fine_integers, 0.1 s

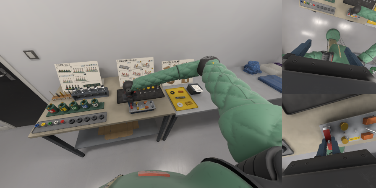R 665 -17 86, 0 -1 -100, 1 -100 1, 17. L 420 263 870, 0 0 -100, 0 -100 0, 110. Base. Head -10 45. Camera 143 -11 741, 69 -12 -71, -17 -98 0
66518,-1726,8609,31360,224,-53,1672,41982,26335,86969,31368,9,10,11000,0,0,0,-1745,7844

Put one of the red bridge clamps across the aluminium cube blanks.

66512,-1711,8071,31366,225,-43,0,41962,26319,86975,31377,8,8,11000,2,4,0,-1747,7843
